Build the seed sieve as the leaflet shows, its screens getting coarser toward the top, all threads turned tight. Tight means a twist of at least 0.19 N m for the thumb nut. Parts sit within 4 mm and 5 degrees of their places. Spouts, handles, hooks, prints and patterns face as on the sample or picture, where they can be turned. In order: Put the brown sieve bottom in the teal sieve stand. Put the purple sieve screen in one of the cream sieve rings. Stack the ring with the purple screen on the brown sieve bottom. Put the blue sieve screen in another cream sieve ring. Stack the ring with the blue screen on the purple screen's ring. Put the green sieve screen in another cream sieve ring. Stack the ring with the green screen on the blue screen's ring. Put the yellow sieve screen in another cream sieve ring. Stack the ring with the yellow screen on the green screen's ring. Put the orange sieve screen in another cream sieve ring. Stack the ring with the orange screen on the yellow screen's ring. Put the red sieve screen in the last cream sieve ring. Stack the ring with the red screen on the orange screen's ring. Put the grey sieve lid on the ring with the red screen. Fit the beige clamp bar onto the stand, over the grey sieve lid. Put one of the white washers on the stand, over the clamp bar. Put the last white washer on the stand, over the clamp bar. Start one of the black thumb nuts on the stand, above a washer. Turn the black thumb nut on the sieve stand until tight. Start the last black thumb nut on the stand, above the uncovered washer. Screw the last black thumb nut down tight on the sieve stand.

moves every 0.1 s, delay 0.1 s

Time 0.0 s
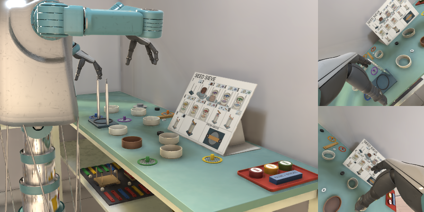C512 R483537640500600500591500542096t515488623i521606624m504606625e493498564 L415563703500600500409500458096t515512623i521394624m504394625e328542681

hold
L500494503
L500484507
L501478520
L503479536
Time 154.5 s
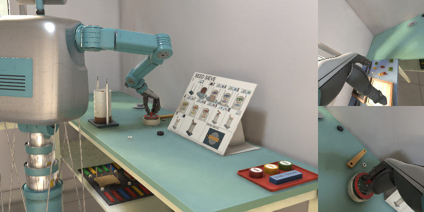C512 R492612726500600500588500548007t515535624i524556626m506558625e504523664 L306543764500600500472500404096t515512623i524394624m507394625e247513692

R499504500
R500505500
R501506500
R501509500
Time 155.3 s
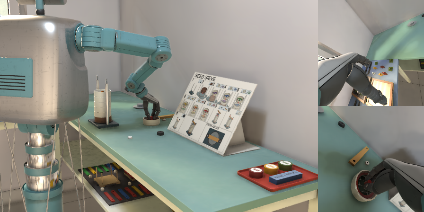C512 R491619726500600499588500548007t515535624i524556626m506558625e503527666 L306543764500600500472500404096t515512623i524394624m507394625e247513692

hold
R500500500
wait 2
Rt500504499i500498499m500498499
R500499500t500501500i500499500m500499500
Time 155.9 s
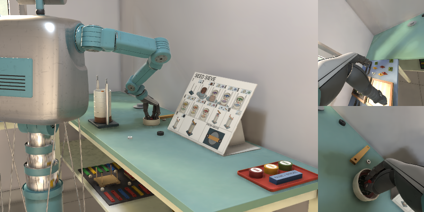C512 R491620726500600500588500548007t515535624i524556626m506558625e503528666 L306543764500600500472500404096t515512623i524394624m507394625e247513692

Rt500499500i500501500m500501500
R500498500t500498500i500502500m500502500
R500494500t500498500i500502500m500503500
R500489500t500497500i500503500m500503500
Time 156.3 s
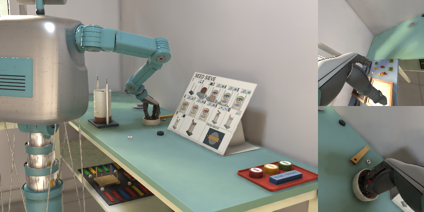C512 R491619726500600500588500548010t514533625i524558626m506560625e503527666 L306543764500600500472500404096t515512623i524394624m507394625e247513692

R500485500t500494500i500509500m500507500e503490498
R500484500t501489500i500513500m500511500
R500489500t501487500i500515500m500513500
hold
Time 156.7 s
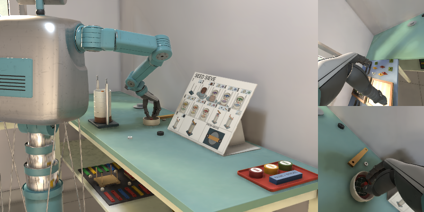C512 R491613726500600500588500548027t515526625i524568626m506568625e504524665 L306543764500600500472500404096t515512623i524394624m507394625e247513692

hold
hold
hold
hold
R500499500t500496500i500504500m500504500
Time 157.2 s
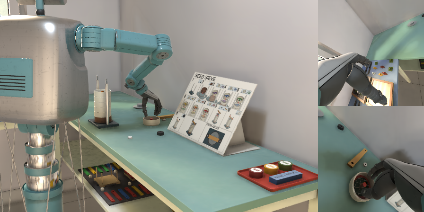C512 R491613726500600500588500548042t515518625i524575626m506575625e504524665 L306543764500600500472500404096t515512623i524394624m507394625e247513692

Rt500491500i500509500m500509500
R500500500501500500500t500486500i500514500m500514500
R500501500t500483500i500517500m500517500
R500503499t500481500i500518500m500518500
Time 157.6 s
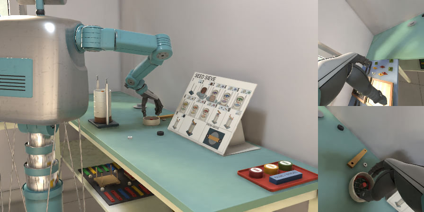C512 R491613726500600500588500548068t515506625i524589626m506589626e504524664 L306543764500600500472500404096t515512623i524394624m507394625e247513692

R500506499t500482498i500513499m500518500
R499513499i500509498
R499518499i500505498
R500516500
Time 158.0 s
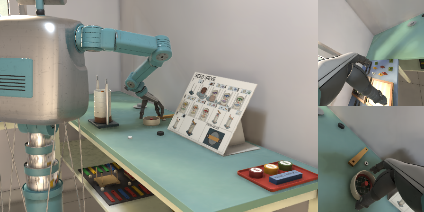C512 R491618726500600500588500548096t515489623i524600626m506606626e503526665 L306543764500600500472500404096t515512623i524394624m507394625e247513692

R500512500i500506498
hold
hold
R500500500
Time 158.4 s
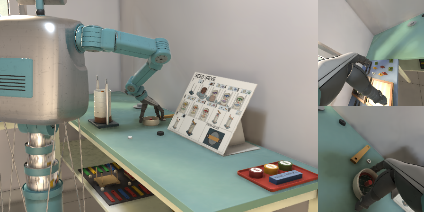C512 R491621726500600500588500548096t515488623i524604625m506606626e503528666 L306543764500600500472500404096t515512623i524394624m507394625e247513692

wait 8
Rt500508502i500497501m500497500
R500501500t500513502i500492501m500492500
Rt500509501i500489500m500488499
R500500500t500503500i500493500m500489500
Rt500502501i500504499m500502500
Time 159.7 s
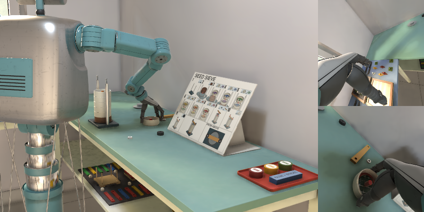C512 R491621726500600500588500548086t515496624i524596627m506597625e503528666 L306543764500600500472500404096t515512623i524394624m507394625e247513692

R500499500t500508502i500507500m500503501
R500497500t500514502i500501501m500501500
R500494500t500515501i499494502m500494500
R500489500t501511500i499492502m500493500
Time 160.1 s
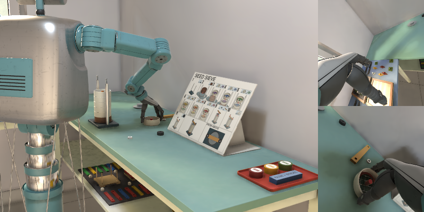C512 R491620726500600500588500548085t515501626i524602626m506599626e503528666 L306543764500600500472500404096t515512623i524394624m507394625e247513692

R500484500i499491502e503489498
R497477502
R493469505t500511501i500495501
R486461508t500512501
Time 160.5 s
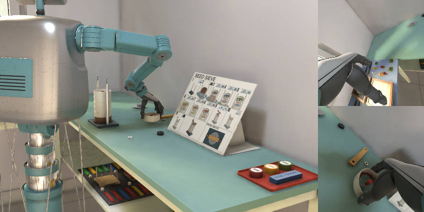C512 R490612726500600501588500548083t515500625i524599626m506597626e504523665 L306543764500600500472500404096t515512623i524394624m507394625e247513692

R480456510
R474455511e496480512
R469457510e493480517
R464460507e490484520
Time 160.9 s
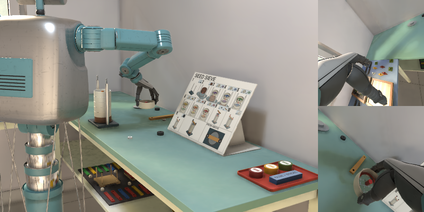C512 R483596730500600501588500548083t515500625i524599626m506597626e504517667 L306543764500600500472500404096t515512623i524394624m507394625e247513692

R460463505e487486523
R456467503e485486526
R454472500e479488530
R451478497e477491531
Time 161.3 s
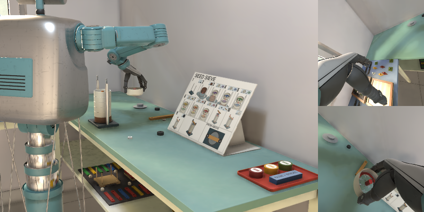C512 R464579732500600501588500548083t515500625i524599626m506597626e497510679 L306543764500600500472500404096t515512623i524394624m507394625e247513692

R449482495e473493532
R449489493e469490533
R450493491e462482533
R456497491e463481528
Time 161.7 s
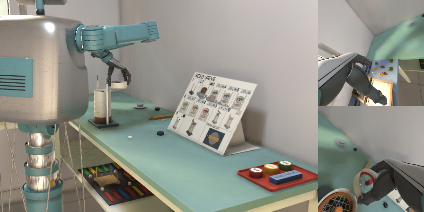C512 R443573729500600501588499548083t515500625i524599626m506597626e484505693 L306543764500600500472500404096t515512623i524394624m507394625e247513692

R464500492e469487521
R474502493499501501500e474492515
R482503495e480489510
R491502498
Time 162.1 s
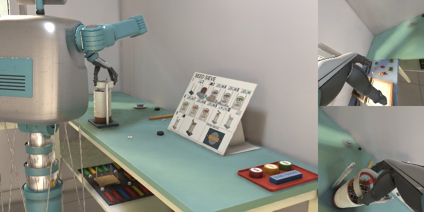C512 R429573726500600500588500547083t515500625i524599626m506597626e472500700 L306543764500600500472500404096t515512623i524394624m507394625e247513692

hold
R500500499
hold
R500500500
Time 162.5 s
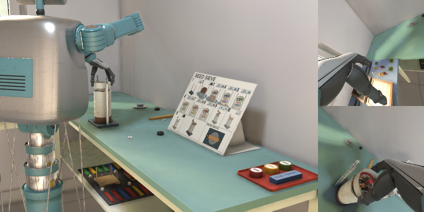C512 R428573726500600500588500547083t515500625i524599626m506597626e471499700 L306543764500600500472500404096t515512623i524394624m507394625e247513692

hold
hold
R500502501
R500505502
R500506502
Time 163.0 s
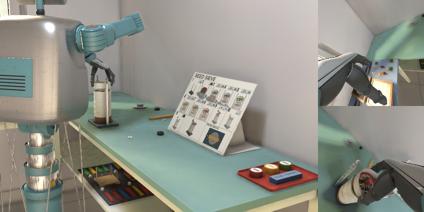C512 R428574726500600500588500547083t515500625i524599626m506597626e471500701 L306543764500600500472500404096t515512623i524394624m507394625e247513692

R501505501
R501504500
R500505500501500500500
R500505500
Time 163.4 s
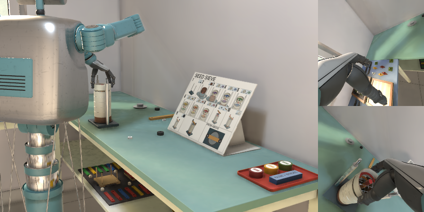C512 R428576726500600500588500547083t515500625i524599626m506597626e471501701 L306543764500600500472500404096t515512623i524394624m507394625e247513692

R500505500
R500504500
hold
hold
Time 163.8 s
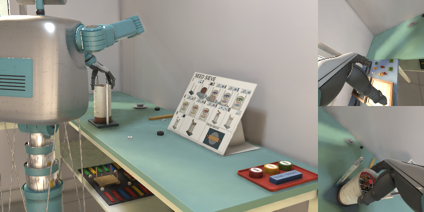C512 R428578727500600501588500547083t515500625i524599626m506598626e471502701 L306543764500600500472500404096t515512623i524394624m507394625e247513692

R500500500t500508501i499497501m500496500
Rt500502500i500499500m500499500
Rt500499500i500501500m500501500
Rt500499500m500502500
R500499500t500498500i500502500m500502500
R500498500t500498500i500501499m500503500
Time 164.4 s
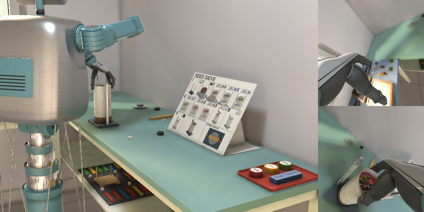C512 R428577727500600501588500547088t515498625i524602626m506599626e471502701 L306543764500600500472500404096t515512623i524394624m507394625e247513692

R500494500t500492499i500502499m500506500
R500488499t501490498i500504499m500506500
R500483500i500506498
R500481500t500497499
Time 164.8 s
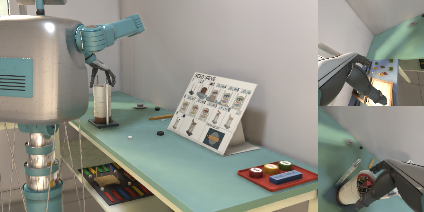C512 R428574726500600501588500547096t515489623i524601626m506605626e471500701 L306543764500600500472500404096t515512623i524394624m507394625e247513692

R500488500i500503499
hold
hold
R500500500
hold
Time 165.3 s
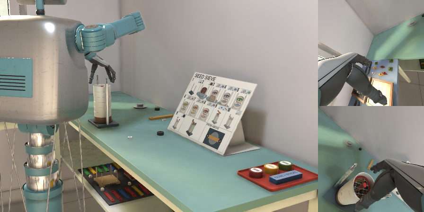C512 R428570726500600501588500547096t515488623i524605625m506606626e472498700 L306543764500600500472500404096t515512623i524394624m507394625e247513692

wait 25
R506491504499499499500t500510502i500494501m500495500
R514484508t500516502i500489501m500489500
R527486516500499500500t500516501i500488500m500489499e520490484
R538495523500498500500t500511500i500493499m500489500e527495480
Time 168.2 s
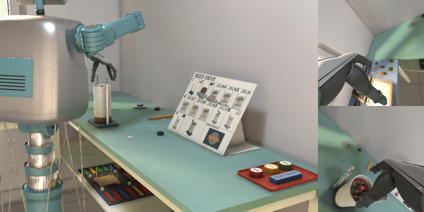C512 R431567728501600500588500548090t515495624i524599626m506601626e474496698 L305543764500600500472500404096t515512623i524394624m507394625e247513692

R545505527500497500500t500502500i500493499m500495500e529502479
R547514528500497500500t500502500i500496500m500495500e526507482
R545523526500497500500i500501500m500499500
R543528525501496500500t500507500i500501500m500499500
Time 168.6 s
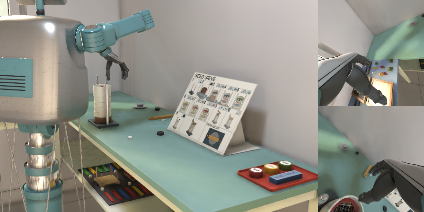C512 R450569740500600499586500551069t515505625i524588626m506591625e487497688 L306543764500600500472500404096t515512623i524394624m507394625e247514692

R541533523501496500500t500501500i500498500m500498500
R539537522501497500500t500501500i500498500
R537539522501497500500t500505500i500495500m500495500e505520498
R536538522501497499500t500500499i501500500m500499500
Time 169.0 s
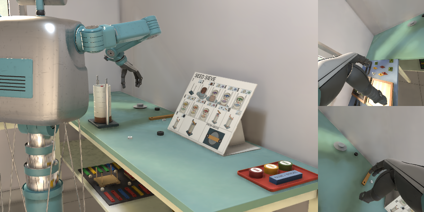C512 R467583749500600499583500555065t515508625i524588626m506589625e491506686 L306543764500600500472500404096t515512623i524394624m507394625e247514692

R533534520501497499500t500498500i500499500m500499500
R529531517i500501500
R523524514t500497500
R516518510
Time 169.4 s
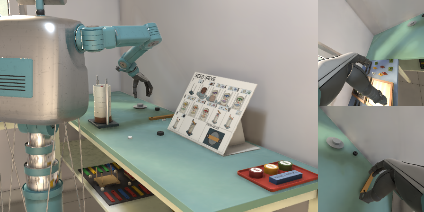C512 R480595756501600499581500558065t515507625i524587626m506587625e491512686 L306543764500600500472500404096t515512623i524394624m507394625e247513692

R508510506500499500500
hold
hold
hold
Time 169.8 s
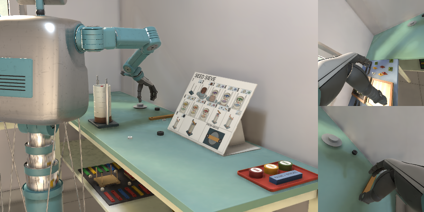C512 R484600759501600499581500559066t515506624i524587626m506587625e491516687 L306543764500600500472500404096t515512623i524394624m507394625e247513692

hold
hold
B504504500
B512512500
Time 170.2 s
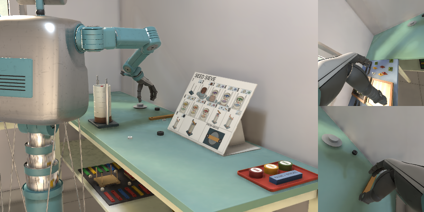C512 R484600760501600500581500559066t515506624i524587626m506587625e490516688 L305542764500600500472500404096t515512623i524394624m507394625e247513693

B522522500
R498501503500500500500 B530530500
B536536500
B541541500
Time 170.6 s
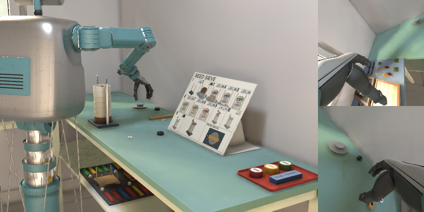C512 R477600772501600500581500559066t515506624i524587626m506587625e485516697 L299543776500600500472500404096t515512623i524394624m507394625e242513702

R500500500 B543544499
B544544499
B543542500
B539539500
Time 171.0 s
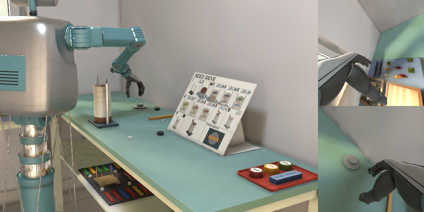C512 R464600796501600500581500559066t515506624i524587626m506587625e472516720 L286543800500600500472500404096t515512623i524394624m507394625e229513725

B533534500
B526527500
B518518500
B509509500
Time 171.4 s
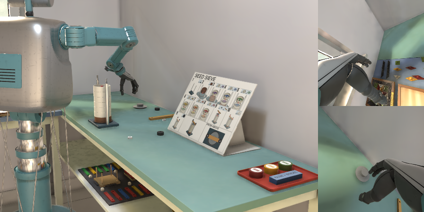C512 R454600814501600500581500559066t515506624i524587626m506587625e461516741 L275543819500600500472500404096t515512623i524394624m507394625e217513746

hold
hold
hold
hold
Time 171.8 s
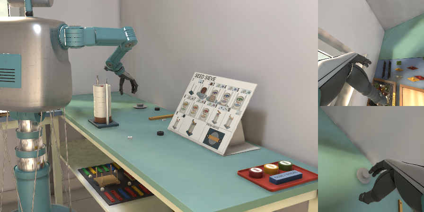C512 R454600814501600500581500559066t515506624i524587626m506587625e460516741 L276543818500600500472500404096t515512623i524394624m507394625e217513747

hold
hold
hold
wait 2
R507499504
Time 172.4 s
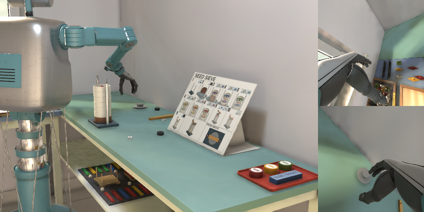C512 R454600814501600500581500559066t515506624i524587626m506587625e460516742 L275543819500600500472500404096t515512623i524394624m507394625e217513747

R515499510
R523500516500499500500
R528502520500498500500
R530506520500497500500
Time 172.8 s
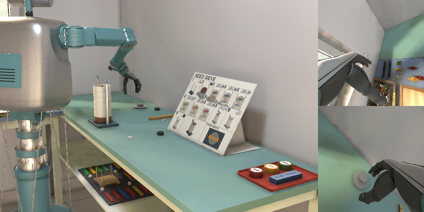C512 R462600820500600499580500560066t515506624i524587626m506587625e459518743 L275543819500600500472500404096t515512623i524394624m507394625e217513747

R529512518
R521518512501498500500
R513521506
R505519503
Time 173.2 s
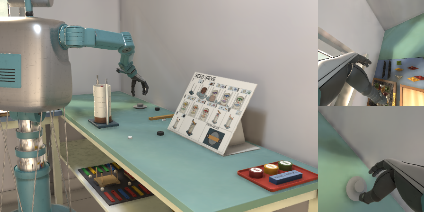C512 R472607825500600500578500562066t515506624i524587626m506587625e456524745 L275543819500600500472500404096t515512623i524394624m507394625e217513747

R502515501
R500508500500499499500
Re498499502
R500500500500500500500
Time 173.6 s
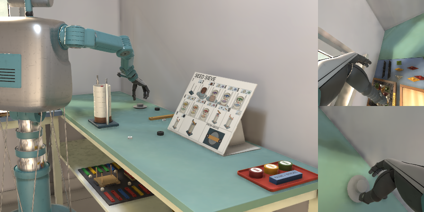C512 R472611826501600500578500563066t515506624i524587626m506587625e454527746 L275543819500600500472500404096t515512623i524394624m507394625e217513747

hold
hold
R500509500t500504500i500497500m500496500
R500517500t500510500i500491500m500491500
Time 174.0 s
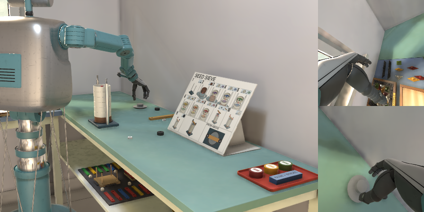C512 R472612826500600500578500562065t515507624i524587626m506587625e453528746 L275543819500600500472500404096t515512623i524394624m507394625e217513747

R499521500t500512500i500489500m500488500
R500518500t500512500i500489500m500488500
R500513500t501500500i500499500m500499500
R500509500t500504499i500497499m500498499
